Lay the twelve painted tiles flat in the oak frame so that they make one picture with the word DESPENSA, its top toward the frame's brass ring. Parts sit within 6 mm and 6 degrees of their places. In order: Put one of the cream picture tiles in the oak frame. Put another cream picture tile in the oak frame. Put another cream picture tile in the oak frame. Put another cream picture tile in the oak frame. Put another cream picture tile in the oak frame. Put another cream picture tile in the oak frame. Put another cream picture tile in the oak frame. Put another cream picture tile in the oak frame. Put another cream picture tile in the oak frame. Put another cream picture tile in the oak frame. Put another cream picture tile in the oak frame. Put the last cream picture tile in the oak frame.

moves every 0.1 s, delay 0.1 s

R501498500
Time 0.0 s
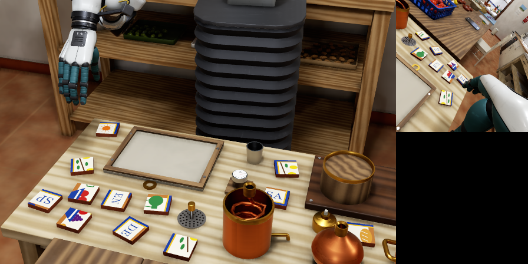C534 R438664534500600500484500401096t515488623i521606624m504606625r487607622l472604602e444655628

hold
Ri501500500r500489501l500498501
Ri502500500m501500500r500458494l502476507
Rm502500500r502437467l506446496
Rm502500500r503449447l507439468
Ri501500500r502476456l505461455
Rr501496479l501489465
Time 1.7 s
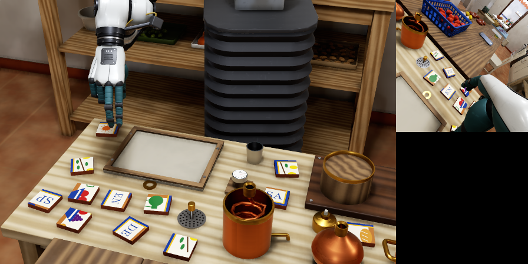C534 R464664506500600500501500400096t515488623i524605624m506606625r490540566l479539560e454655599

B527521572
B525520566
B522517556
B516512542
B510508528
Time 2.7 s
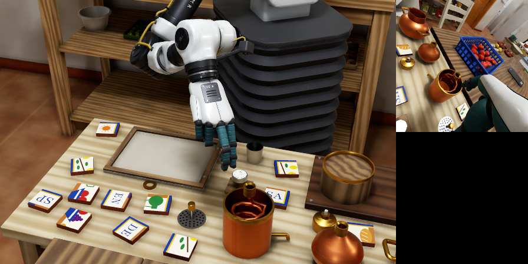C534 R515664472500600500530500405096t515488623i524605624m506606625r490540566l479539560e477654558

hold
hold
hold
hold
R498500500500499500500t500506501i500491501m500493500
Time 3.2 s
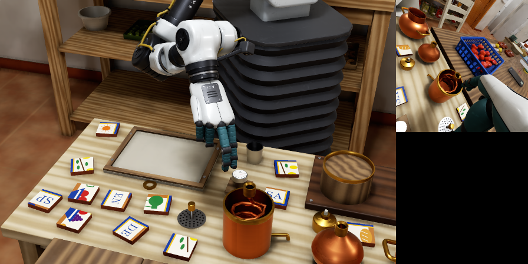C534 R515664472500600500530500405096t515488623i524605624m506606625r490540566l479539560e478655558

R495503499500497500500t500512501i500485501m500488500
R485509496500493500500t500513501i500487500m500488500
R474516493500489500500t500506500i500496500m500490500
R464522489500485500500t500505500i500498500m500495500
R459524488499483500500t500504500i500497500m500499500l500500499
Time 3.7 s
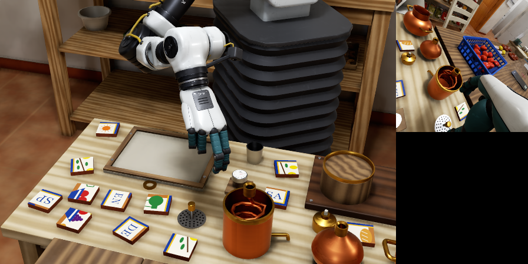C534 R509668470500600501538501408076t515501624i524591625m506593625r490540566l479539560e468648560

R459524487499483500500t500511501i500493500m500497500r500500498l500500498
R462523488499484500500t500505500i500499500r500500499l500500499
R464522489500485500500t500499500i500502500m500499500l500500501
R466521490500486500500r500500501l500500501
R467521490500486500500
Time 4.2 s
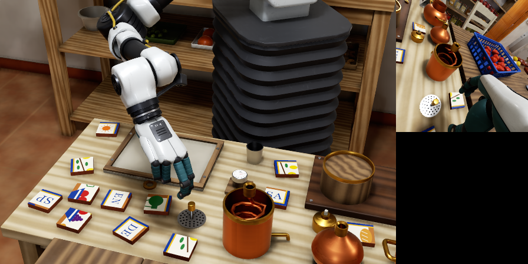C534 R489681464500600500562500422066t515508625i524588625m506589625r490540565l479539559e459636560

R469522491499487500500
R471523492499488501500
R475524493499489501500
R481523495500491501500
R486520497500493501500
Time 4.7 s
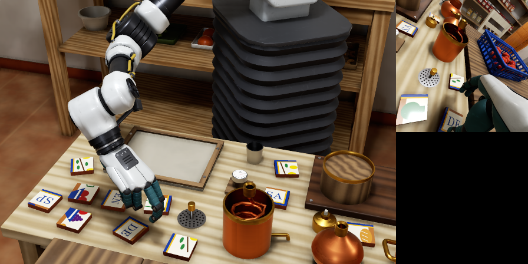C534 R473693459500600500578500437070t515504625i524589625m506590625r490540566l479539560e466639550

R492514499
R497507500
hold
R501499502500500500500
hold
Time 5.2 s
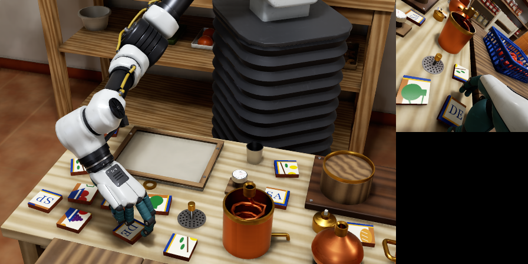C534 R469700457500600500582500442070t515504625i524589625m506590625r490540566l479539560e472640544

hold
hold
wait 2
R501496503
R501495503
hold
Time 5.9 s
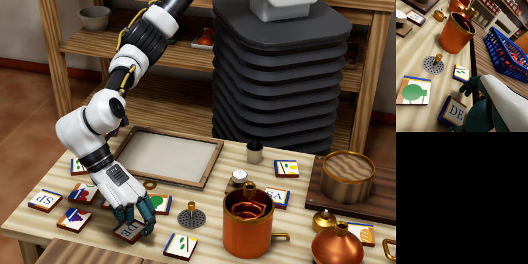C534 R469700458500600500582500442070t515504625i524589625m506590625r490540566l479539560e472640544

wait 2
R501498501
R501500501
R500502502499499500500
R500504502
R500504502
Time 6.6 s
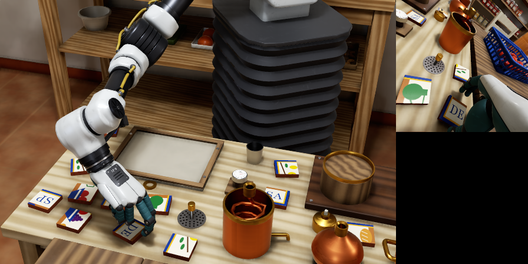C534 R469701458500600500582500443070t515504625i524589625m506590625r490540566l479539560e472640544

R501504501
R501504501
R501504502
R501503502
R501501502
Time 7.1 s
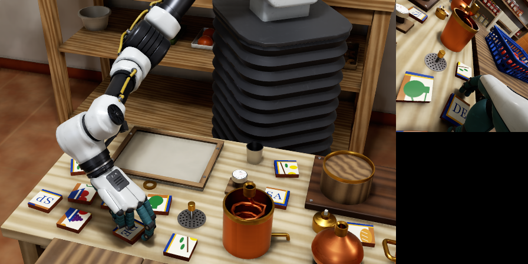C534 R469704458500600499582500443070t515504625i524589625m506590625r490540566l479539560e473640543

R501500501
R501500501
R501500502
R501500502
R501500502
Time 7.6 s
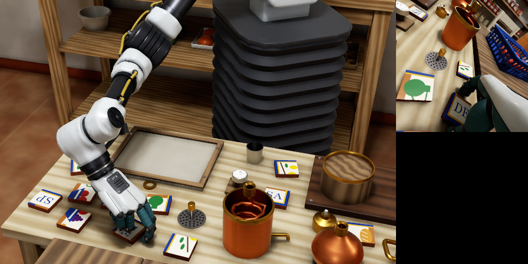C534 R469705458500600500582500443070t515504625i524589625m506590625r490540566l479539560e474641543

R501500501
hold
R500500502
R500501502
R501498502
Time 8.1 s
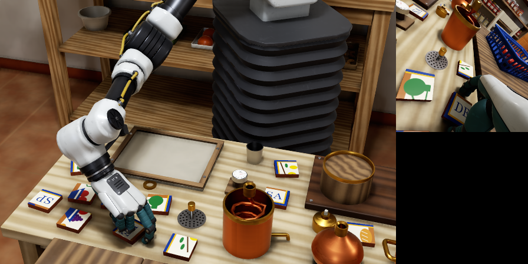C534 R469706457500600499582499443070t515504625i524589625m506590625r490540566l479539560e475641542

hold
hold
hold
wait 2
R501497502t500503500i500496500m500496500
R501497503t500504500i500495500m500495500
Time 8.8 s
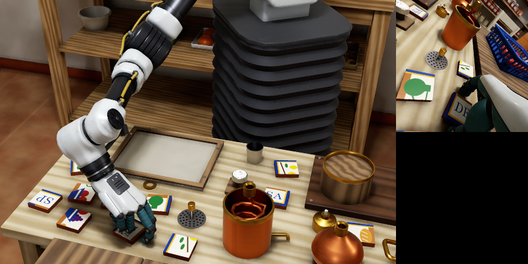C534 R469706457500600499582499443070t515504625i524589625m506590625r490540566l479539560e475641542

Rt500504500i500495500m500495500
Rt500504500i500495500m500495500
Rt500504500i500495500m500495500
Rt500504500i500495500m500495500
Rt500504500i500495500m500495500
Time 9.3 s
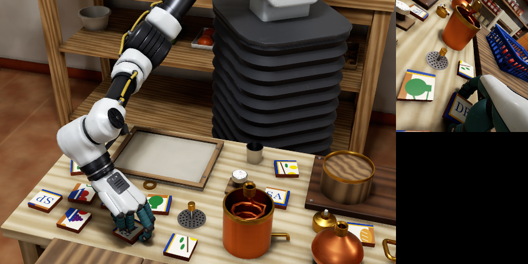C534 R469706458500600500582500443056t515510625i524581625m506582625r490540566l479539560e474641543

Rt500504500i500495500m500495500
Rt500499500i501500500m500495500
Rt500504500i500499500m500499500
Rt500509499i500497500m500498499r500501498l500500498
R501497502t501514499i499495500m500497499r500500497l501500497
R501495502m500495499
R501492502t501512499i499492499m500493499r500500497l501501497
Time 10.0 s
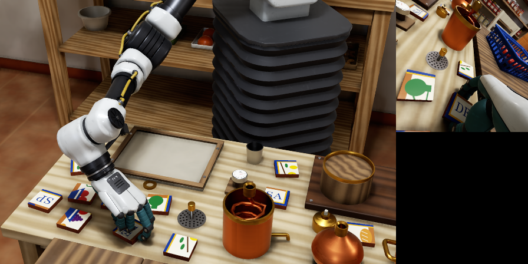C534 R469706458500600500582500443051t515512624i524579626m506579625r490540564l479539558e474641543

R502485502500501500500t500512499r500500497
R503479503500502500500l500500498
R506476505500505500500r500500497l500500498
R510477508500508500500
R515483512500511500500r500501497l500501498
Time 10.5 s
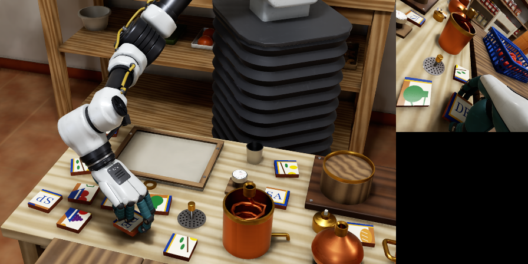C534 R470699458500600500580500440050t515513625i524578626m506578626r490540560l479540554e469640547

R518488515500513500500
R519493517500514500500
R519495518500515500500r500501498l500501498
R518498519500515500500
R517498519500515499500
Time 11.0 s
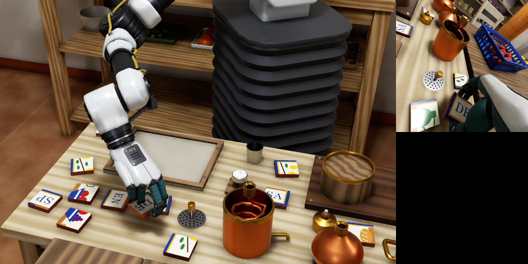C534 R478694465499600500565500424050t515513625i524578625m506578626r490541557l478541552e458637562

R515498519500514499500i500493499r499502499
R515498520500513500500
R514499520500512500500
R514499520500512500500
R513499521500513499500
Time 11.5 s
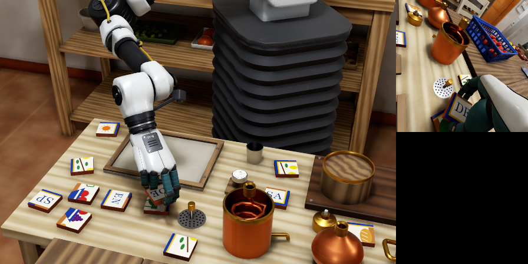C534 R486694475499600500546500411050t515512625i524578625m506578626r490543556l478542551e451631572

R513498522500513500500
R513498524500513500500
R514498524500513500500
R514499526500513500500
R514499529500514500500
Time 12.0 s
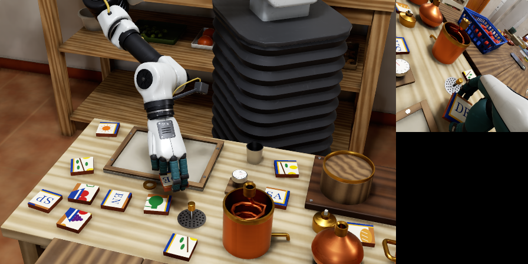C534 R492694486499600499525500403050t515512625i524578625m506578626r490543556l478542551e447625578

R514499531500515500500
R514499533500515500500
R514499533501514499500
R513499532501513500500t502513498
R513499530500512500500
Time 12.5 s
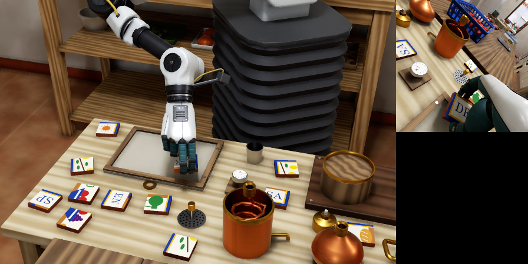C534 R498694502500600499501499400050t515512625i524578625m506578626r490543556l478542551e449631589

R513500529500512500500
R512500528500510500500
R512502527501510500500
R511504526501509501500
R510506523501508500500
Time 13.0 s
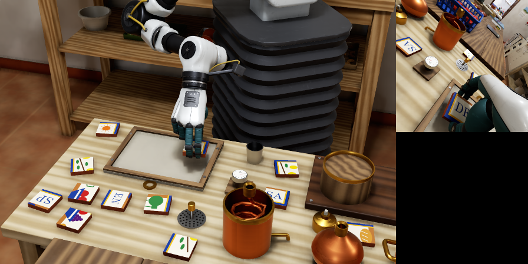C534 R503694517500600499481499402050t516512624i524578625m506578626r490543556l478542551e469653611

R509508520500506500500
R506509515500504500500
R504507509500503500500
R502504503
R502501500
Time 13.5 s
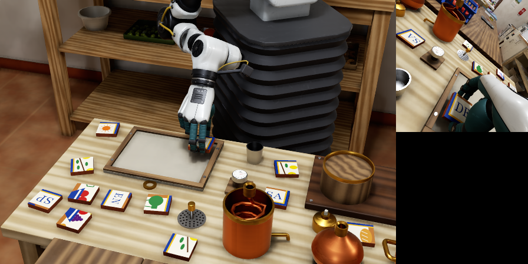C534 R507698526500600500471500404050t516512624i524578625m506578626r490543556l478542551e489661625

hold
hold
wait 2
R502500499
R502500498t500513499m500494498
hold
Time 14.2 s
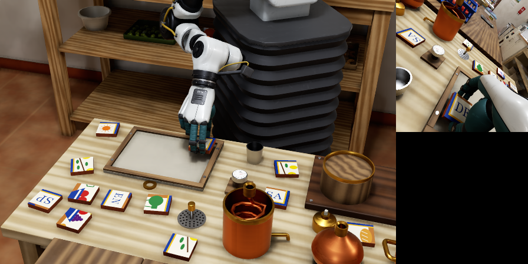C534 R507699526500600500471500404050t516512624i524578625m506578626r490543556l478542551e490661626

hold
hold
R501499499
R500501498
R500503498500499501500
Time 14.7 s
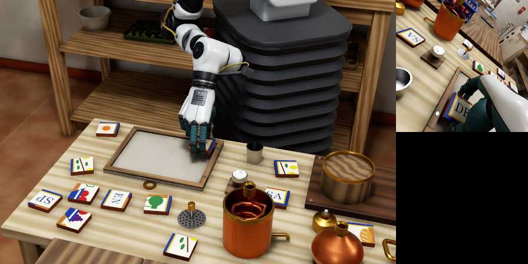C534 R507699526500600500471500404050t515512624i524577625m506578625r490543556l478542551e491661625

R500504499
R501504499
R501504500
R502504499
R503504499
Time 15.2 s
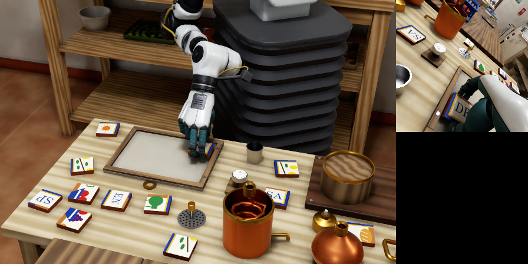C534 R506702525499600500471499404050t515512624i524577625m506578625r490543556l478542551e490661625

R503503499
R503502499
R502502499
hold
hold
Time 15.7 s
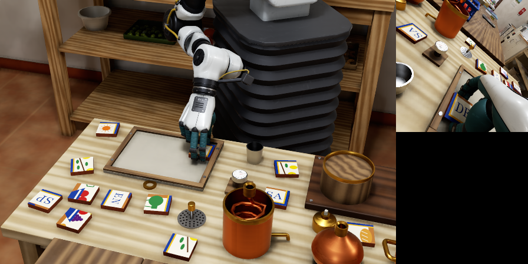C534 R507704525499600500471499404050t515512624i524577625m506577625r490543556l478542551e493662625

R502499500
hold
Rt501512499i499495499m500495499
R502499499t500505500i500498500m500498500
Rt500499500i500501500m500501500
R501499498t500497500i500502500m500502500
R501499497501500500500t500496500i500504500m500504500
R500498497503500499500t501495500i500507500m500507500r500499502l500499501
R500496498505500498500t500497500r500498506l501498506
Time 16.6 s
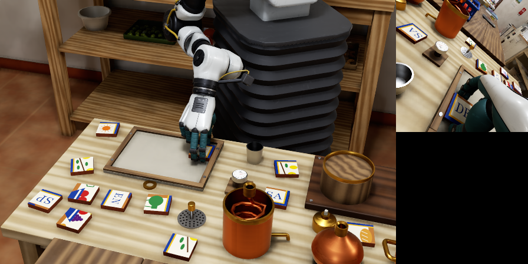C534 R507704524499600500471500404056t515509624i524580625m506580625r490543556l478542551e493662625

R500495498507501498500t500501500r500499504l500499504
R500495498508501498500t500502500m500501500r500497504l500499503
R501496500506500498500r500498504l500500502
R502497503
R504499508
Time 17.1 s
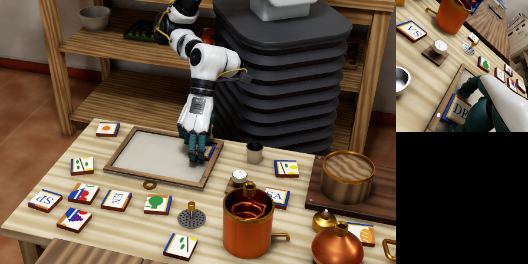C534 R507702524503599510471511405063t515508624i524586625m506586625r490540562l478540556e486662618

R505499511r500500502l501500502
R506499513
R506499513r500501501
R505499510r500501501l500500501
R504499507
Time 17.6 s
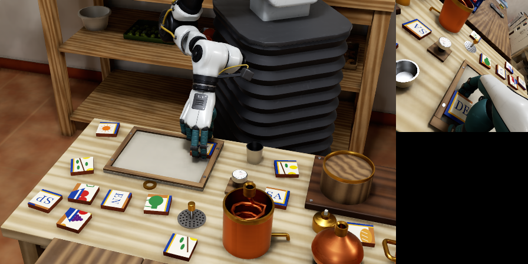C534 R509702530503599511471511405063t515508624i524586625m506586625r490540565l479540558e490662624

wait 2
Rl501499501
hold
Ri499499500m500499500
Rt500492500i500507500m500507500
R501497499m500509500
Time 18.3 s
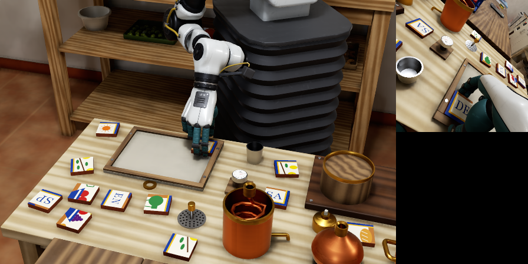C534 R509702531503599511471511405063t515508624i524586625m506586625r490540566l479539560e493662626

R501493498m500507500
R501486498i500502500m500502500
R501482499499500501500
R501482501495500502500
R502486502492500503500
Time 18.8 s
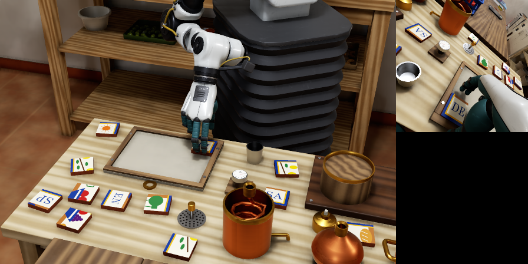C534 R509697531503600509471510405078t515500624i524593625m506594625r490540566l479539560e491662625

R503492503493500503500
R503496502495500502500
hold
hold
hold
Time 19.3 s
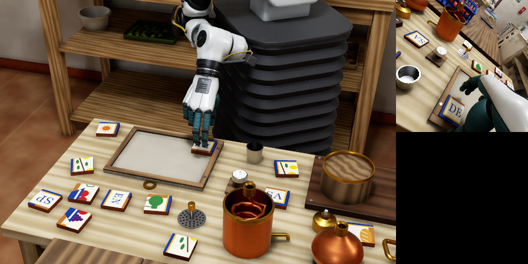C534 R509694532500600500471500404078t515500624i524593625m506594625r490540566l479539560e498661631

hold
R501498500
R502493499e497494500
R502486499e497487500
R502477499499500500500e498480500
R501473500e497478499
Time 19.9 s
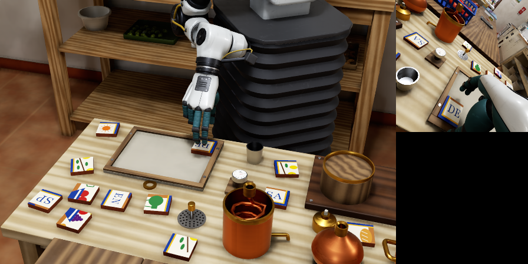C534 R509692531500600500471500404078t515500624i524593625m506594625r490540566l479539560e498659631

R501471500e497479498
R502475499e497479498
R502478499e498479499
R502480499e498478499
R501479500e497478499
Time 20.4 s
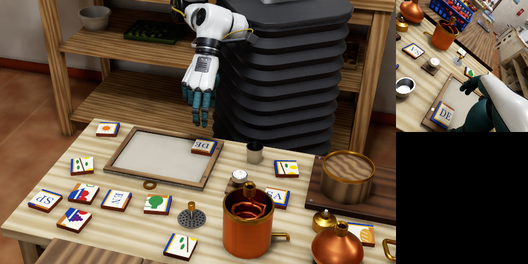C534 R509679531500600500471500404078t515500624i524593625m506594625r490540566l479539560e498649631

R501479500e497478500
R501479500e497478500
R502480499e498479499
R502482499e498478500
R502488499e498481501
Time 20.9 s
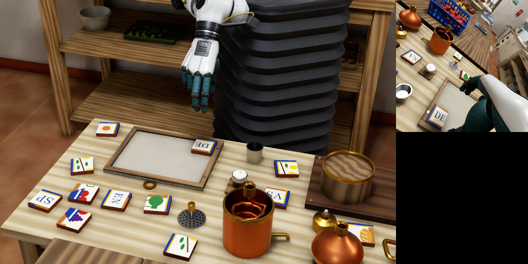C534 R509669532500600500471500404078t515500624i524593625m506594625r490540566l479539560e498639631

hold
hold
hold
hold
hold
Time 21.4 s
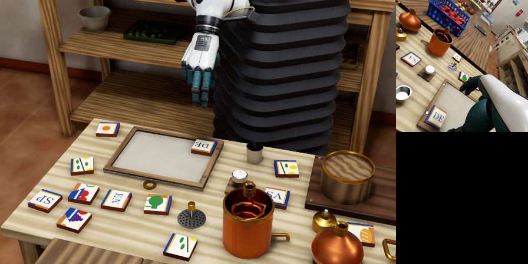C534 R509666532500600500471500404078t515500624i524593625m506594625r490540566l479539560e499634631

B499500501
B495498510
B487495527
R500499501 B478491546
B472488558
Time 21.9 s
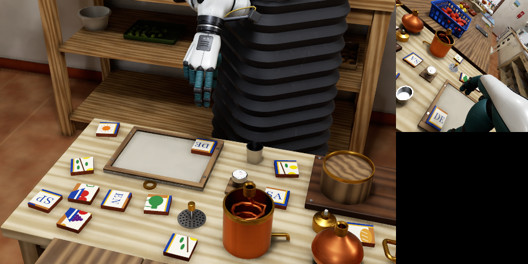C534 R511666531500600500474500403078t515500624i524593625m506594625r490540566l479539560e496634631

R498498503500500500500 B470487562
B472489557
B479492545
B488495526
R506499497
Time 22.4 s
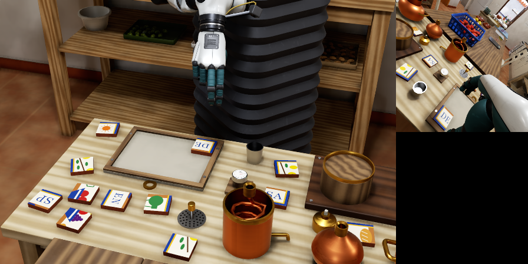C534 R515666534500600500493500400078t515500624i524593625m506594625r490540566l479539560e483634628

hold
hold
hold
hold
hold
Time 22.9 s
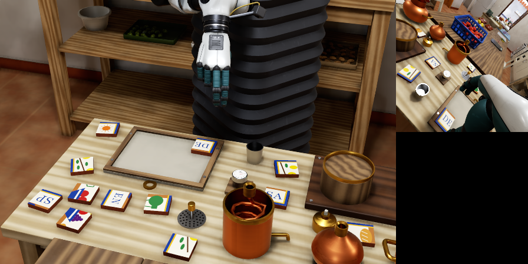C534 R518666533500600500495500400078t515500624i524593625m506594625r490540566l479539560e483634628

hold
hold
hold
hold
R500500498
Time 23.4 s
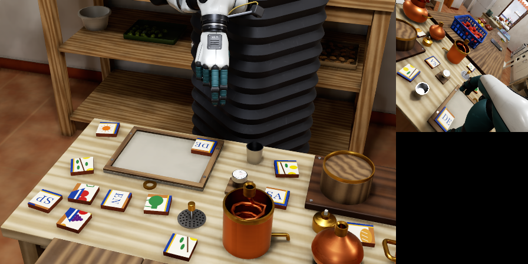C534 R517666534500600500495500400078t515500624i524593625m506594625r490540566l479539560e483634628

R498501495
R494505488
R490508481500501500500
R485512474
R481515469500501500500
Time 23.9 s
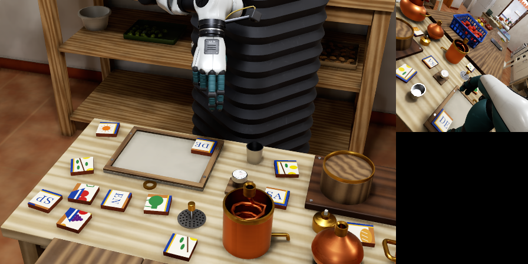C534 R514668529500600500494500400078t515500624i524593625m506594625r490540566l479539560e472632620

R478518464500501500500
R476519459500502500500
R473521454
R471523450500502500500
R468525447
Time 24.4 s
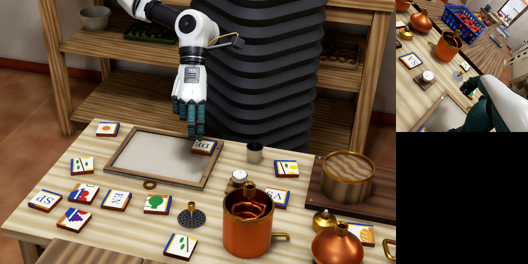C534 R502678511500600501492501400078t515500624i524593625m506594625r490540566l479539560e452619596

R468526446499502501500
R469528449499502501500
R473530455
R479530466499501500500
R486528476
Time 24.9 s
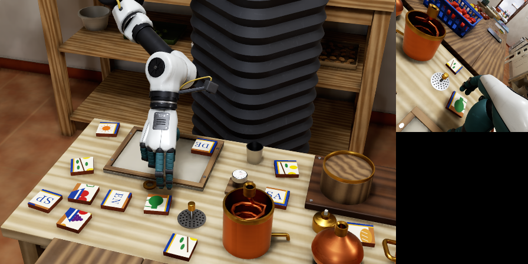C534 R486692485500600501489501401078t515500624i524593625m506594625r490540566l479539560e457623581

R494519488
R499510496
hold
hold
hold
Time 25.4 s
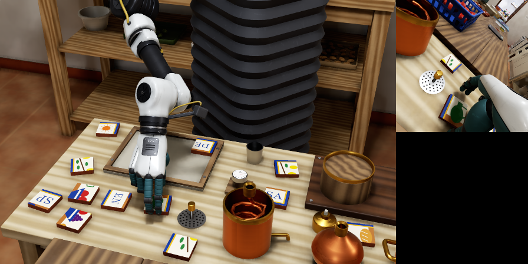C534 R482701478500600500489500401078t515500624i524593625m506594625r490540566l479539560e465628577

hold
R501499500
R501500500t500505500i500495500m500495500
R502502500
R502504501t500505500i500495500m500495500
R502507501t500505500i500495500m500495500
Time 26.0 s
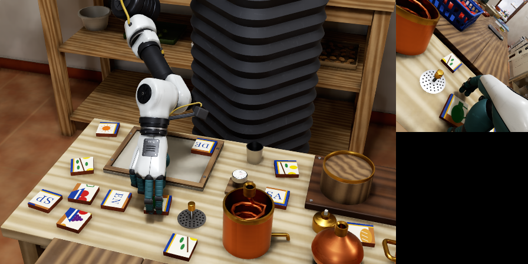C534 R482702478500600500489500401070t515504624i524589625m506589625r490540566l479539560e466629577

R501508501t500505500i500495500m500495500
R501507500t500505500i500495500m500495500
R501504500t500504500i500495500m500495500
R501502500t500504500i500495500m500495500
Rt500504500i500495500m500495500
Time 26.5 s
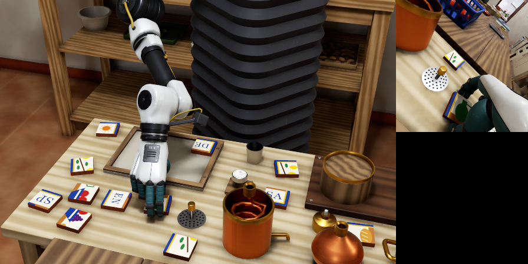C534 R482706478500600500489500401056t515511624i524582625m506582625r490540566l479539560e469631577

Rt500504500i500495500m500495500
Rt500499500i499500500m500498500
Rt500504500i500499500r500500499l500500499
Rt500510499i500497499m500497499r500500497l500500498
Rt501513499i500494500m500496499l501500497
R501498501m500495499r500500497
R501495500t501512499i499493500m500493499r500500497l501501497
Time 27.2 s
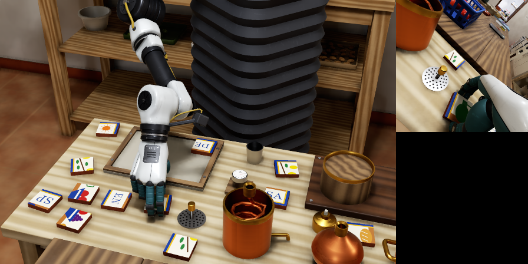C534 R482706478500600500489500401051t515513624i524579625m506579625r490540564l479539558e469631577

R501492500r500500497
R501483500i499493499r500500497l500500498
R502477503r500500497l500500498
R507474510500502501500
R513477521501504501500r500501497l500501498
